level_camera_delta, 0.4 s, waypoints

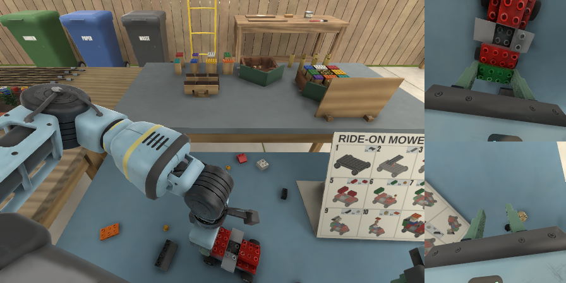R 345 434 46, 1 100 0, -37 0 -93, 41. L -3 495 179, 1 100 0, -37 0 -93, 63. Base. Head 20 43. Camera 1296, 0 68 73, 100 0 0

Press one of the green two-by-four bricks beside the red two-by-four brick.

R500500500 L501503501500500500490 B500500500
